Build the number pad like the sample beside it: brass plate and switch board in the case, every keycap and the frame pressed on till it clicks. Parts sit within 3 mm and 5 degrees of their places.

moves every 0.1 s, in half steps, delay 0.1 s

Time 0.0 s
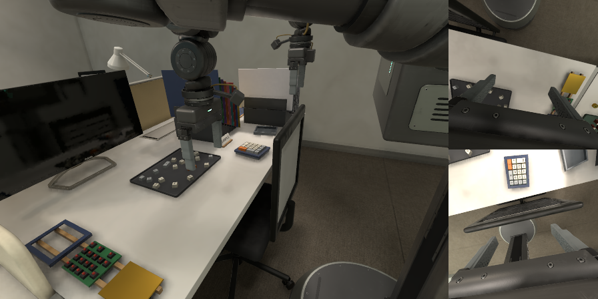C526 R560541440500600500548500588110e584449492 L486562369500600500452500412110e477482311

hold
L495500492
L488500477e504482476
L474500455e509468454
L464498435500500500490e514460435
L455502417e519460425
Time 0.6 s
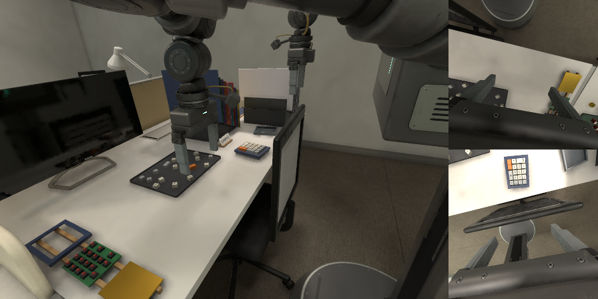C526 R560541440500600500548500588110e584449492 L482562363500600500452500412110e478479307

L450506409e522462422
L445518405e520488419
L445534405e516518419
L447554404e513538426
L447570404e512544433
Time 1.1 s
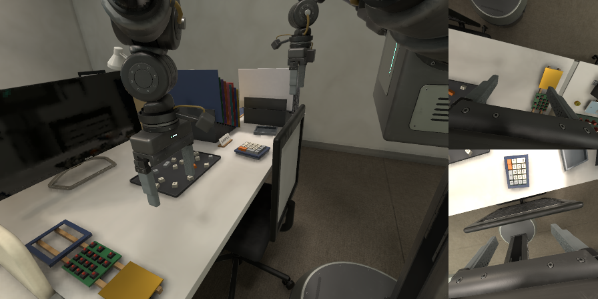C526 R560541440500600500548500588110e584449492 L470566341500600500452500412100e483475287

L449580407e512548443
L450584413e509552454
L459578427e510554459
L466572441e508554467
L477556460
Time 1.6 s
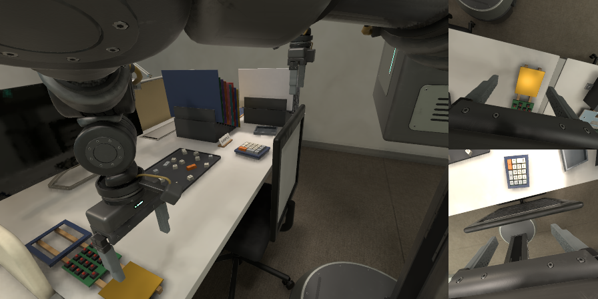C526 R560541440500600500548500588110e584449492 L458586320501600500452500412100e485487274

L484540475
L493520488
L498508497501500502500
hold
hold
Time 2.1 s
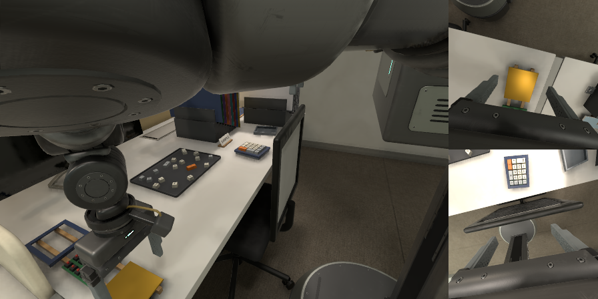C526 R560541440500600500548500588110e584449492 L455593315500600500452500412100e486493272

L500498500
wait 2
L500502500
L499516503
L499534503
L499552503
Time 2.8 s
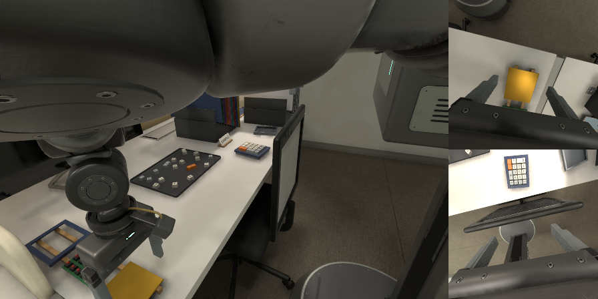C526 R560541440500600500548500588110e584449492 L455595316500600500452500412100e486494272

L499558503
L499548503500502500500
L498528501
L500512500
L502506499
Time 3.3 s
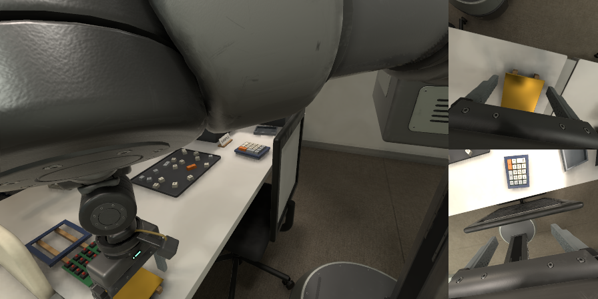C526 R560541440500600500548500588110e584449492 L455605316500600500451500413100e484500275

L500504500
hold
hold
hold
L502498499500500500468
hold
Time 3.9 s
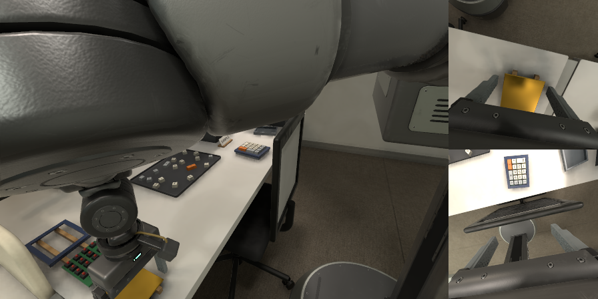C526 R560541440500600500548500588110e584449492 L455606316500600500451500413100e484501275

L500500500
hold
hold
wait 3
L500474500
L501448502500502500500e506466491
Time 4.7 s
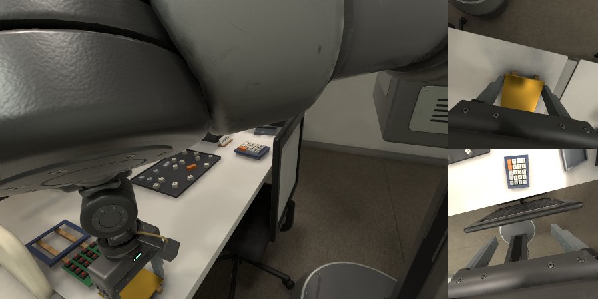C526 R560541440500600500548500588110e584449492 L455606316500600500452500413078e484501275

L503428508500516500500
L508430514500536500500
L514452522500562500500
L516472530500584500500
L519490538500600500500
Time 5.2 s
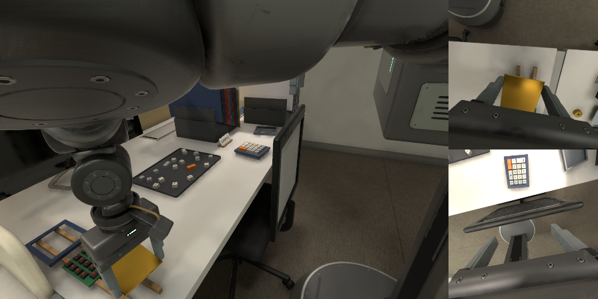C526 R560541440500600500548500588110e583449492 L456593318500600500433500425078e485493274

L521496541500610500500
L522500543500614500500
L524500542501614502500
L521498541501612502500
L521498541501612502500e492506521
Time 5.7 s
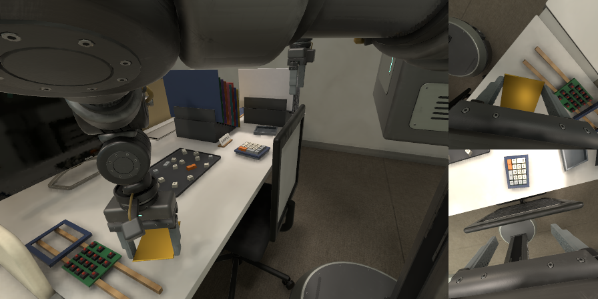C526 R560541440500600500548500588110e583449492 L461592328500600500400500507078e482491280

L521498541500614500500
L524498542500614500500
L522496543500614500500
L524498542500614500500e491506531
L524500542502614499500e492504529
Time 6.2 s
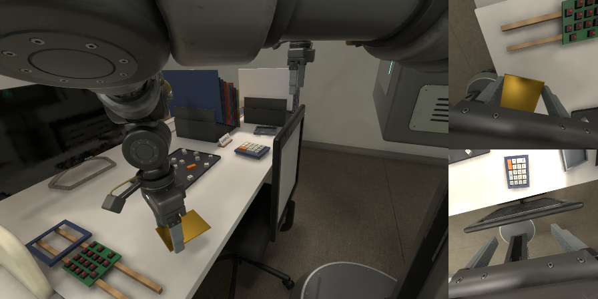C526 R560541440500600500548500588110e584449492 L467591338500600500449500586078e480490287

L523500540502612499500e492498533
L521498541500614500500e492488543
L522498543500614500500e492488547
L522498543500614500500e493486542
L523498540502612499500e496498538
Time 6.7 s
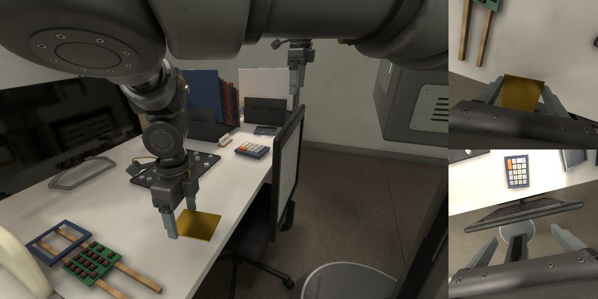C526 R560541439500600500548500588110e584449492 L472592348500600500542500591078e478490297

L522498538500608500500e495506534
L520498535500600500500
L516498530500582500500
L514500522500562500500
L510498515500542500500
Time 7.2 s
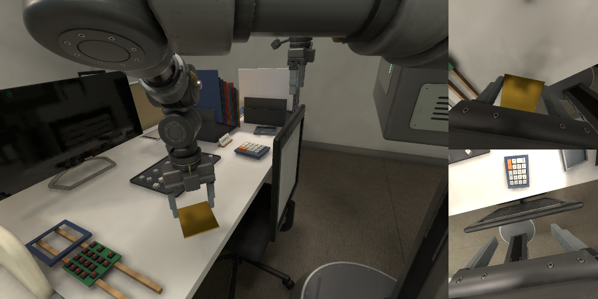C526 R560541439500600500548500588110e584449492 L477592357500600500596500527078e477489305

L505498508500526500500
L502498503499512498500
hold
hold
hold
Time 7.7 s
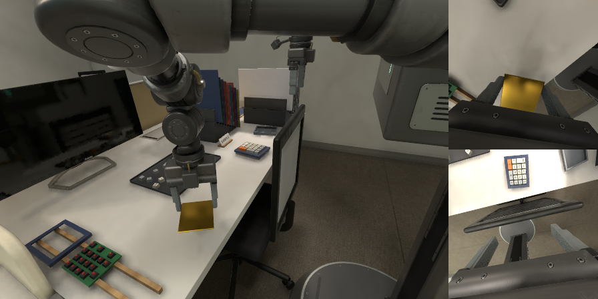C526 R560541440500600500548500588110e584449492 L478592359501600500600499506078e477489308

B500500495
B501500487
B501500476
R502500503 L500498504 B501500466
B502500456
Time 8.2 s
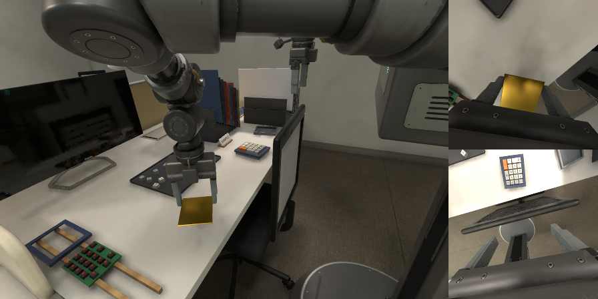C526 R563541442500600500552500586110e588449493 L478592366501600500600499502078e475489313

B503500448
L501498502 B503500441
B503500434
R503500501 B503500428
B503500423
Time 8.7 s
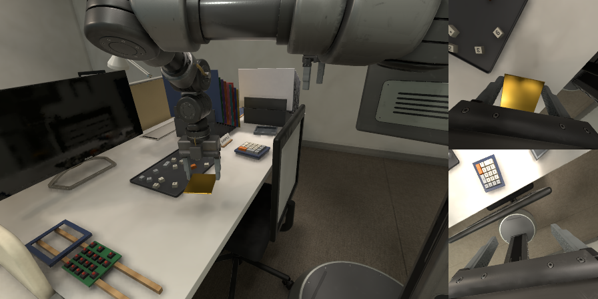C526 R580541453500600500568500573110e613449497 L480592396501600500598499481078e467489343

L503498501501502502500 B504500421
B504500417
L500498500 B504500416
B504500416
B504500418
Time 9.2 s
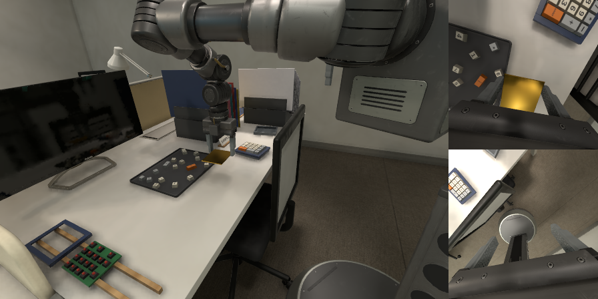C526 R607541461500600500587500550110e651449494 L495592436500600500588500452078e466489388

B503500420
B503500424
B504500429
B504500435
B503500441
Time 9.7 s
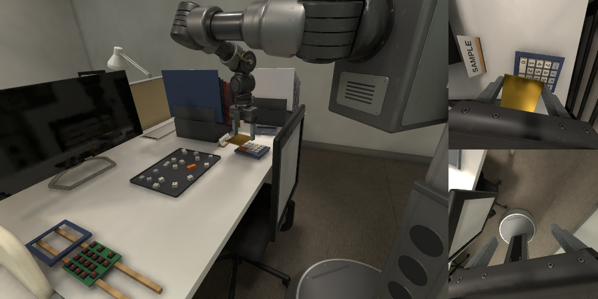C526 R633541461500600500597500524110e685449480 L519591468500600500571500430078e478489431

B502500449
B502500458
R498498497 L498498497 B501500467
B501500478
B501500488
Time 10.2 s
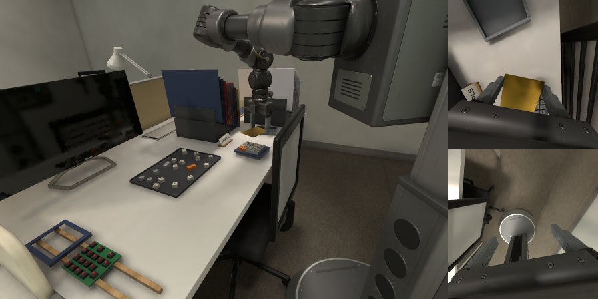C526 R648541457500600500600500508110e704449467 L536592483500600500559500419078e491489455

R496500500 L496498498500498500500
hold
L499498498
R502500499
hold
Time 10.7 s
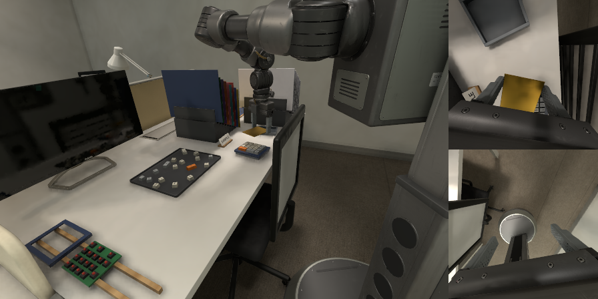C526 R649541457500600500600500507110e706449465 L537592484500600500559500419078e493489457

hold
hold
hold
L508498514500510500500
L519498531500524500500
L533498553500542500500
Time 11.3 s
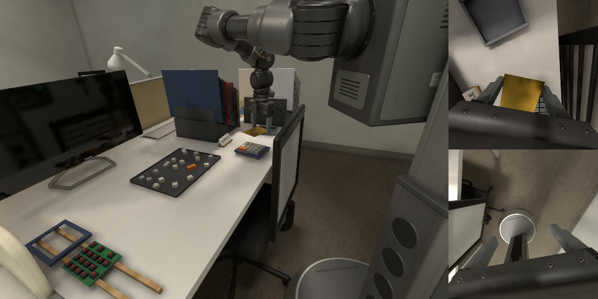C526 R649541457500600500600500507110e706449466 L537592484500600500557500418078e493489457

L542498568498554501500
L550498580498564501500
L553500585501568502500
L551506586501568502500
L547514579500564500500
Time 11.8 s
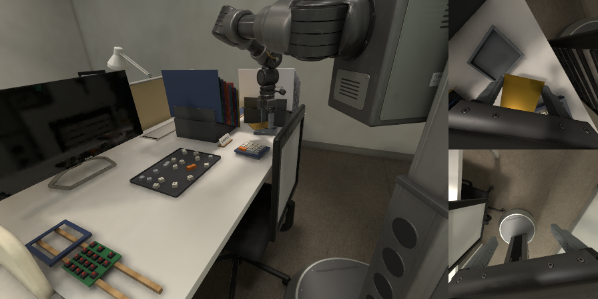C526 R649541458500600500600500507110e706449466 L548592501500600499515499401078e509489466

L539524565500554500500e574530527
L532532551500542500500
L520532532501526502500
L512524519501516502500
L505512508
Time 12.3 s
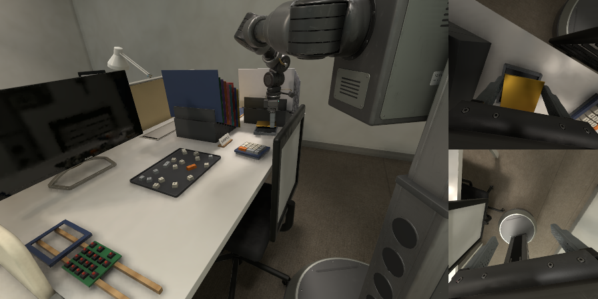C526 R649541458500600500600500507110e706449466 L557598515500600499474499403078e527495473

hold
hold
hold
hold
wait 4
L495502496493504488500
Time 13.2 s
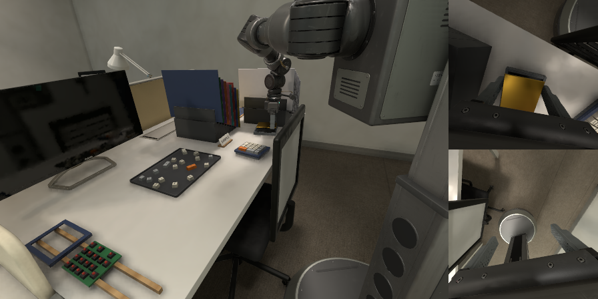C526 R649541457500600500600500507110e706449466 L558600517499600499471499404078e529496473

L493504493485506476500
L491508494484504475500
L496508498488502481500
L501506502
L502502503
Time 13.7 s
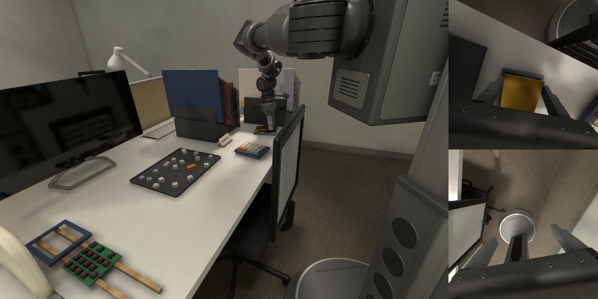C526 R649541458500600500600500507110e706449466 L556601516515598489468494405078e526500472

L501506502504500500500
L498512501508498497500
L496512500510498496500
L494508501
L497502499504500500500
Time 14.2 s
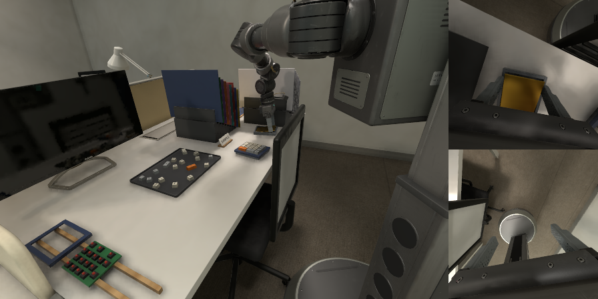C526 R649541457500600500600500507110e706449466 L556604516517598494468499405078e523501472

hold
L500500500
hold
hold
hold
L500500500500500500510
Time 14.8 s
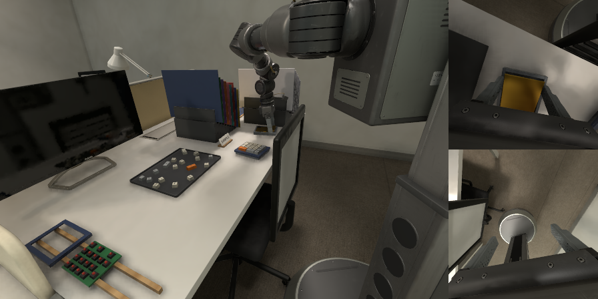C526 R649541457500600500600500507110e706449466 L556604516516598495469500405078e522501471

hold
hold
hold
L500498500501500502500
L500488500504500510500
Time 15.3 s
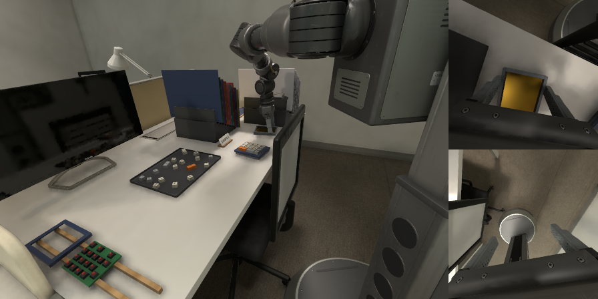C526 R649541457500600500600500507110e706449466 L556604516516598495469500405088e522501471

L500476500505500516500
L500478500504500514500
hold
L499498498501500502500
hold
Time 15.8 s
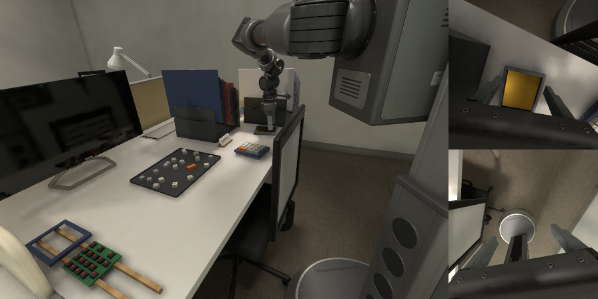C526 R649541457500600500600500507110e706449466 L556600516508600497469500405088e524498472

hold
hold
hold
hold
L502500499
hold
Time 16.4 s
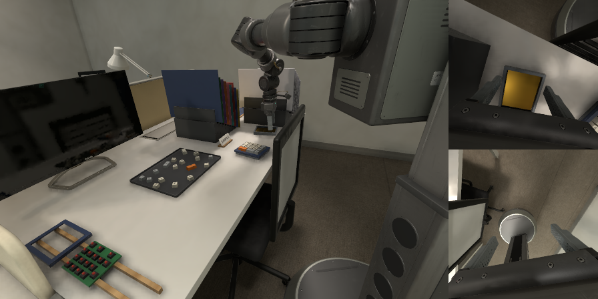C526 R649541457500600500600500507110e706449466 L556600516508600498469500405088e523498472

hold
hold
L500496500
L498490497500496500500
L487482482500482500500
L473478460500464500510
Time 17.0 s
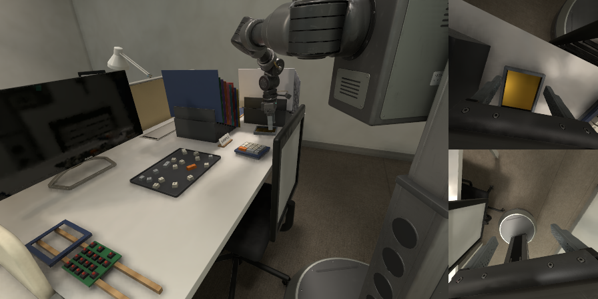C526 R649541457500600500600500507110e706449466 L556600516508600498469500405088e523497472

L453484433500438500500
L437492410500416500500
L425498391498398501500
L420500383498390501500
L419500381498386501500
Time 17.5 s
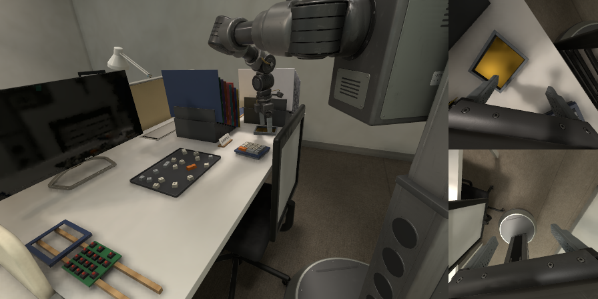C526 R649541457500600500600500507110e706449466 L544597499508600503524501403098e499496462

L419500378498386501500e398508415
L419500378497386499500e409506411
L419500378497386499500e416506407
L416502378497386499500e424504401
L416502378496384500500
